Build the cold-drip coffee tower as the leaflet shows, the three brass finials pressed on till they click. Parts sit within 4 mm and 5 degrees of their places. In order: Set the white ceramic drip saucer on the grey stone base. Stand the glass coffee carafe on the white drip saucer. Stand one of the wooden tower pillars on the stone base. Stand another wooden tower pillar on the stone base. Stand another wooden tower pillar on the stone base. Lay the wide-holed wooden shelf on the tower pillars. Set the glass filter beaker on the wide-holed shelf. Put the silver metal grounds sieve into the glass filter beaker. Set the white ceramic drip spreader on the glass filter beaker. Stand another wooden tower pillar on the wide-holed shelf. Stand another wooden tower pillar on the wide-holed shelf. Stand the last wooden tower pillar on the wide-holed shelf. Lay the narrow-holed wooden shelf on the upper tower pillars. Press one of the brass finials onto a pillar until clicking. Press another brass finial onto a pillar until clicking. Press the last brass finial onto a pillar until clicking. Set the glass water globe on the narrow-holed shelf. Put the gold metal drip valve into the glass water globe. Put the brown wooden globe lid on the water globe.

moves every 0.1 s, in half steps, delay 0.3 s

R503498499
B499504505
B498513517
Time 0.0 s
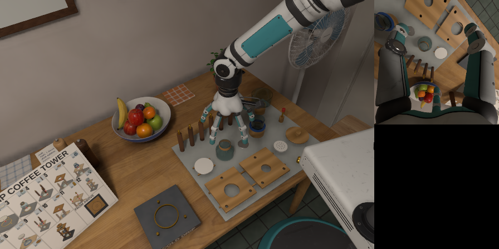C547 R516667401500600500403500474158t500410647i585472647m553573647r447573647l415472647e582536364

B496524533
B494534547
B492541556
B491544559
B491542557
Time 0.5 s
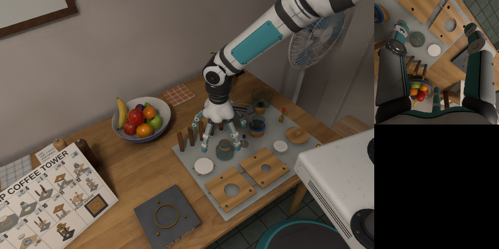C547 R505667391500600500405500467158t500410647i585472647m553573647r447573647l415472647e575537360

B493535549
B495526537
B497514521
hold
hold
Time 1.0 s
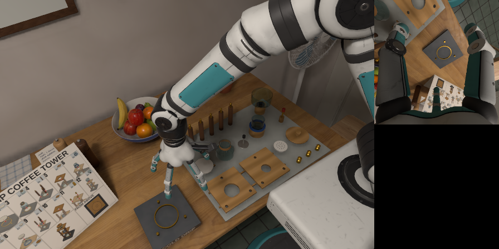C547 R474667353500600500414501448158t500410647i585472647m553573647r447573647l415472647e549536336

hold
hold
hold
hold
hold
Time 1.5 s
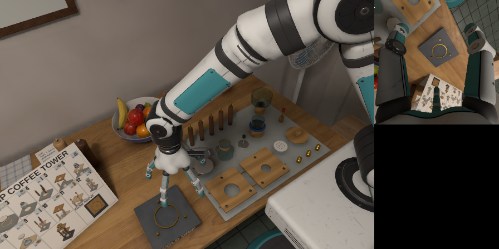C547 R473667351500600500415500447158t500410647i585472647m553573647r447573647l415472647e548536334

hold
Rt500498499i502500499m501501499r499501499l498500499
Rt500491495i509497495m505507495r495507495l491497495
Rt500482488i518494489m511516489r489516489l482494489
Rt500478484i523492485m514520485r486520485l477492485
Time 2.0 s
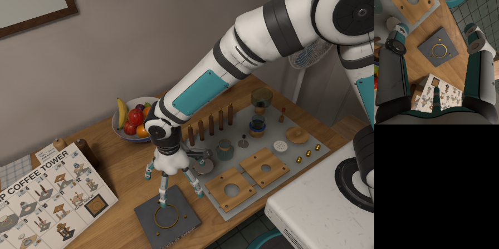C547 R473667351500600500415500447158t500410647i586472647m553573647r447573647l414472647e547537334

Rt500482485i519494486m512516486r488517486l481494486
Rt500490491m507509491r493509491
hold
hold
hold
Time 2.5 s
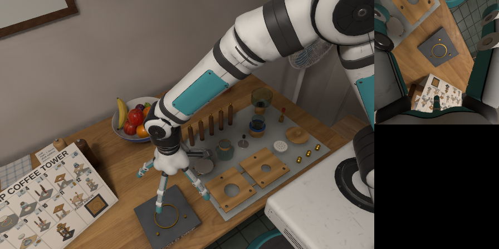C547 R473667351500600500415500447158t500385629i610464631m567593631r432593631l390464631e547537334

R506508511t500504504i496501503m498497503r502497503l504501503
R510520522500502500500t500507507i492502505m495493505r505494505l508502505
R515532534500508500500t500510509i489503507m493491507r506491507l511503507
R517540543500514500500t500511508i489504507m493490507r507490507l511504507
R519548549500516500500t500511508i489504508m494491508r506491507l511504508
R520550553501518502500t500511507i490504507m494491507r506492506l510504507
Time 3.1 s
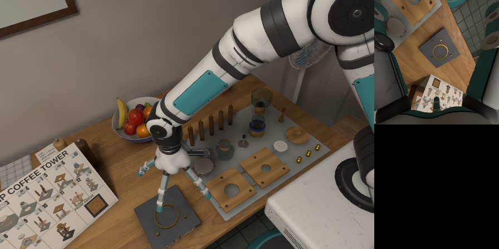C547 R474670353500600500415500448158t500387631i608465632m567592632r433592632l392465632e546537336

R521550552501520502500t500511507i490503507m493491507r506492506l511503507
R521548552500520500500t500510505i489503506m493491506r506492506l511503506
R521548552500520500500t500509503i489503504m493491504r506492505l510503504
R520550553501520502500t500507501i489504502m494491502r506492503l509503502
R520550553503520500500t500505501i491503501m494492501r506492502l509503501
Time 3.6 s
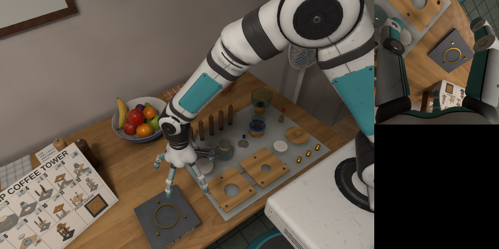C547 R479684368500600499407500463158t500406644i591470643m556577644r443578642l409471643e539544345

R521550552503520500500t500503500i492503500m495492500r506492500l509503500
R521550552501520502500t500504500i491503500m494492500r506492500l510503500
R520548553500520500500t500506500i490503500m494492500r506492500l510503500
R520548553500520500500t500508500i490503500m494492500r506492500l510504500
R521550552501520502500t500509500i490503500m493491500r506491500l510504500
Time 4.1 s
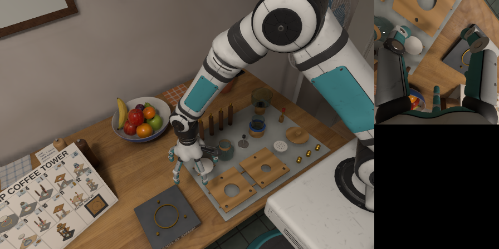C547 R483697381500600500402500480148t500415647i577475647m547564647r452566647l423475647e535550354

R520550551501520502500t500510500i489504500m493491500r506491500l511504500
R519550549502520499500t500509500i489504500m493491500r507491500l511503500
R517550543502516499500t500509500i495502500m497496500r506492500l505501500
R515550534501510502500t500509500i495501500m498496500r503496500l505501500
R509540521t500509500m499498500r502497500
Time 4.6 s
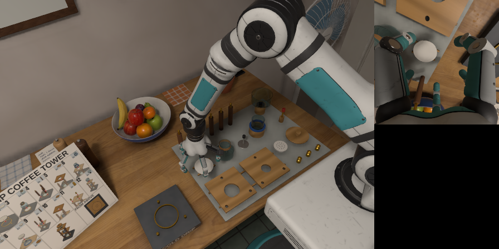C547 R487711396500600499400500499119t500428647i561480646m537551647r461554646l439480646e531561366

R506528511t500501500i495502500m497496500r503496500l505502500
R504514502t500510499i481507497m488484497r512483497l519507497
Rt500502500i500501500m500500499r500499500l500501500
Rt500504500i500499500m500500499r500499500l500500501
Rt500499500i509497501m506508501r494508501l491497501
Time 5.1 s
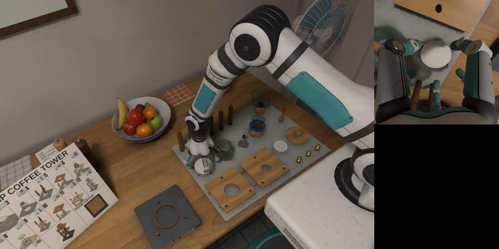C547 R490723404500600500400500507099t500440647i553483646m533545647r467546647l447482646e529571373

hold
hold
Ri502499500l498499500
R504496499r500501500
hold
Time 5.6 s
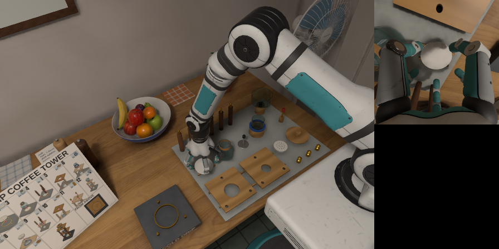C547 R490724404500600500400500507094t500444646i552483646m532544646r467544646l448483647e529571373

hold
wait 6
R506516498
R507536497
R506540498
R503530500
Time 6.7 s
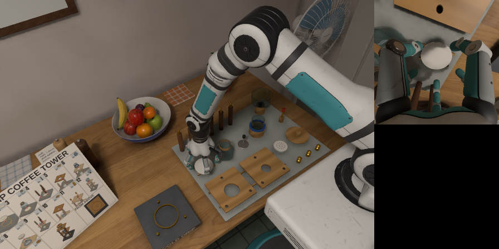C547 R490723404500600500400500507096t500444646i553483646m533545646r467545646l447483647e529571373

R502516499
R503504497
hold
Rt500502500i498501500m499499500r501499500l502501500
Rt500505500i495502500m497496500r503496500l505502500
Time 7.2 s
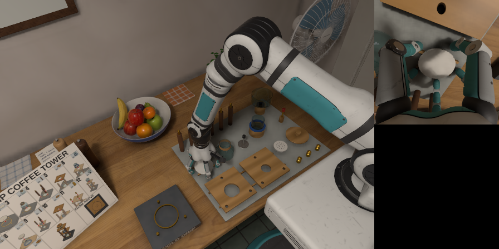C547 R491732403500600500400500507096t500444646i553483646m533545646r467545646l447483647e526577375

Rt500509500i492503500m495493500r505493500l508503500
Rt500510500i490503500m494491500r506491500l510503500
Rt500501500i498501500m499498500r501498500l503501500
Rt500504499i494502499m497495499r503496499l507501499
Rt500508498i489504497m494492497r507492497l513503497
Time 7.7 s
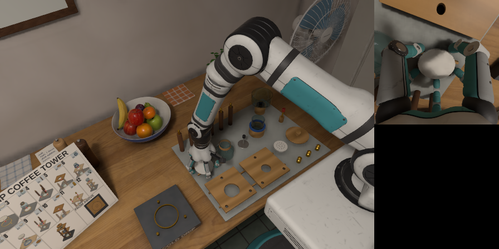C547 R491732403500600500400500507084t500450647i547485646m529540647r471541646l452485647e526577375

Rt500510498i488504497m492490497r508490497
Rm494492497l513503496
Rm494493498r506492498
Rl513503497
hold
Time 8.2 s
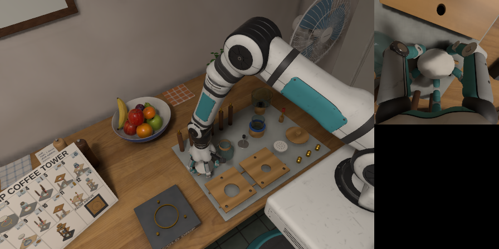C547 R491732403500600500400500507077t500452646i544485646m527536646r473537646l455486646e526577375

hold
R500480500
R497464493
R486456473
R472458453
R459470433
R450484422
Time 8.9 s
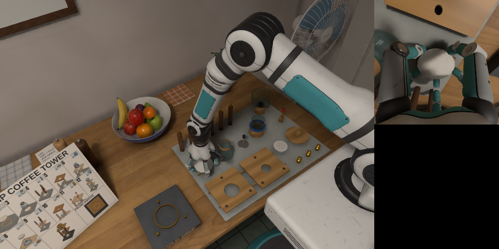C547 R490727402500600500400500507077t500452646i544486646m527537646r473537646l455486646e527574374

R447490417
R447492417m495492498l513502497
R447492417
R447492417
R447492414
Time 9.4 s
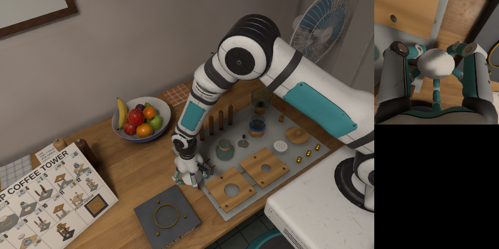C547 R477722383500600500400500507077t500452646i544486646m527537646r473537646l455486646e522569361

R448490416
R448490419
R450492425
R461494439
R475494456
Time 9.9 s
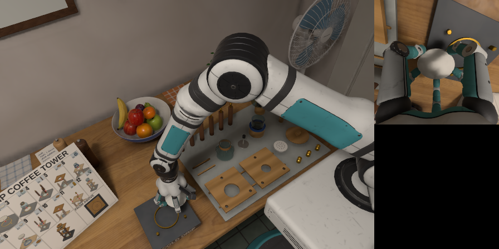C547 R463720360500600501400500507077t500452646i544486646m527536646r473537646l455485646e515570347

R488494476
hold
R502498499
Ri488502497
hold
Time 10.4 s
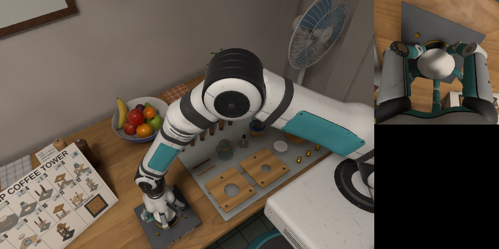C547 R454719348500600500400500507077t500452646i544486646m527536646r473537646l455485646e512572338

hold
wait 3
R501516502
R502534503
R504536502
R503526500t500506499i491502498m496495499r504494499l510501498
